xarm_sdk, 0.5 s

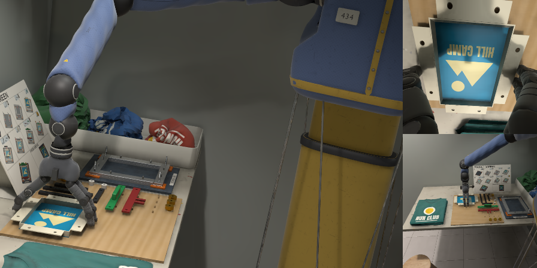R 615 -671 23, 0 0 -100, -31 95 0, 152, tips 0 -109 165, 15 105 168, -15 105 168. Camera 2032 233 803, -90 -33 -28, -38 91 15
arm.set_servo_cartesian([614.7, -670.6, 22.9, -180.0, -0.1, -161.7])
arm.set_gripper_position(850)
arm.move_thumb(0.0, -109.4, 164.7)
arm.move_index(15.2, 105.1, 168.5)
arm.move_middle(-15.2, 105.1, 168.5)

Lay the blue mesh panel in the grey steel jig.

arm.set_servo_cartesian([600.4, -671.5, 57.3, -180.2, -0.2, -164.5])
arm.move_thumb(0.0, -105.4, 167.1)
arm.move_index(15.2, 101.2, 170.4)
arm.move_middle(-15.2, 102.3, 170.3)
